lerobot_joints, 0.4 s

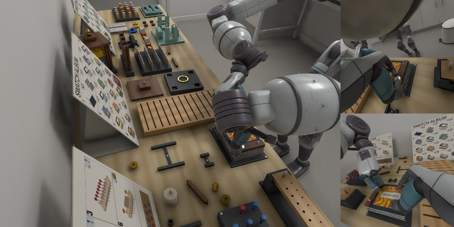R joints 89 28 -74 104 26 -54 107, 781 151 72, 13 70 -71, 98 -18 0, 26, tips 24 26 153, 22 90 154, 9 54 91. L joints 105 26 -70 46 101 -113 -124, 834 248 64, 1 0 -100, 85 53 1, 9, tips 28 -36 132, 27 -76 134, 9 -55 78. Torso joints 410. Base. Camera 1244 590 650, -33 -66 -67, -89 45 -1
{"right_j1.pos": 88.9, "right_j2.pos": 27.5, "right_j3.pos": -73.9, "right_j4.pos": 103.7, "right_j5.pos": 25.6, "right_j6.pos": -54.5, "right_j7.pos": 107.2, "right_grip.pos": 22, "right_thumb_x.pos": 23.7, "right_thumb_y.pos": 25.9, "right_thumb_z.pos": 153.1, "right_index_x.pos": 22.4, "right_index_y.pos": 89.7, "right_index_z.pos": 154.3, "right_middle_x.pos": 9.0, "right_middle_y.pos": 54.2, "right_middle_z.pos": 91.0, "left_j1.pos": 105.0, "left_j2.pos": 26.2, "left_j3.pos": -70.0, "left_j4.pos": 46.2, "left_j5.pos": 101.2, "left_j6.pos": -113.2, "left_j7.pos": -124.3, "left_grip.pos": 8, "left_thumb_x.pos": 28.1, "left_thumb_y.pos": -35.9, "left_thumb_z.pos": 132.5, "left_index_x.pos": 26.7, "left_index_y.pos": -75.7, "left_index_z.pos": 134.4, "left_middle_x.pos": 8.9, "left_middle_y.pos": -55.4, "left_middle_z.pos": 78.3, "t1.pos": 409.9, "forward.pos": 0.0, "left.pos": 0.0, "turn_left.pos": 0.0}

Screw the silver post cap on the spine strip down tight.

{"right_j1.pos": 88.9, "right_j2.pos": 27.5, "right_j3.pos": -74.1, "right_j4.pos": 103.4, "right_j5.pos": 25.8, "right_j6.pos": -54.5, "right_j7.pos": 107.0, "right_grip.pos": 22, "right_thumb_x.pos": 21.7, "right_thumb_y.pos": 25.7, "right_thumb_z.pos": 153.0, "right_index_x.pos": 21.8, "right_index_y.pos": 90.3, "right_index_z.pos": 154.4, "right_middle_x.pos": 9.0, "right_middle_y.pos": 54.2, "right_middle_z.pos": 90.5, "left_j1.pos": 105.0, "left_j2.pos": 26.1, "left_j3.pos": -70.1, "left_j4.pos": 45.9, "left_j5.pos": 100.9, "left_j6.pos": -113.1, "left_j7.pos": -124.4, "left_grip.pos": 17, "left_thumb_x.pos": 25.0, "left_thumb_y.pos": -29.6, "left_thumb_z.pos": 133.2, "left_index_x.pos": 25.2, "left_index_y.pos": -86.1, "left_index_z.pos": 135.5, "left_middle_x.pos": 8.9, "left_middle_y.pos": -54.2, "left_middle_z.pos": 87.8, "t1.pos": 409.7, "forward.pos": -0.1, "left.pos": 0.0, "turn_left.pos": 0.0}
